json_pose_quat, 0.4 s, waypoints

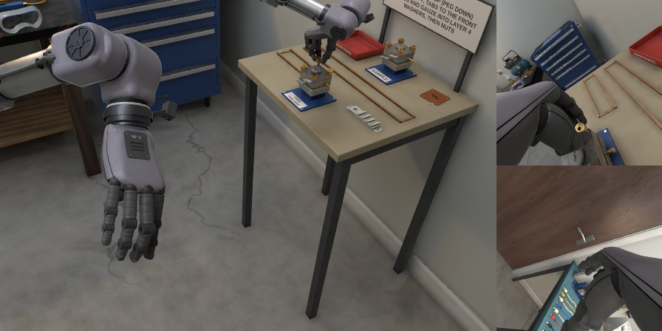R 339 -368 291, -13 -48 -87, 90 -42 10, 96, tips 15 -12 123, 26 105 124, 5 106 125, -16 106 122, -40 102 103. L 248 544 112, -2 1 -100, 91 -42 -2, 11, tips 15 -34 124, 21 -59 125, 5 -60 125, -12 -43 56, -28 -40 50. Base. Camera 700 -662 797, -37 65 -66, 86 52 3
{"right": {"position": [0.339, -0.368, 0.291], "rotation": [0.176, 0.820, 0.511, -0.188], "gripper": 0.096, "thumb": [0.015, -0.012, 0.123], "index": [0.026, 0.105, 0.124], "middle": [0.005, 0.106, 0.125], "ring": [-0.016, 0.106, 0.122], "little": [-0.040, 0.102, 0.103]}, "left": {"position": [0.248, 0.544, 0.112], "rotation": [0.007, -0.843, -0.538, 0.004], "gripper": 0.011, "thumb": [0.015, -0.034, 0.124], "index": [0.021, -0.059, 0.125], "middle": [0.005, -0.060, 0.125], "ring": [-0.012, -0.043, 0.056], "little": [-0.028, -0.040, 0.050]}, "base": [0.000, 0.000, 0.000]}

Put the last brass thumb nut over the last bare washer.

{"right": {"position": [0.339, -0.368, 0.292]}, "left": {"position": [0.249, 0.544, 0.109], "gripper": 0.000, "thumb": [0.016, -0.048, 0.119], "index": [0.020, -0.052, 0.123], "middle": [0.005, -0.051, 0.121], "ring": [-0.012, -0.042, 0.056], "little": [-0.027, -0.040, 0.051]}}
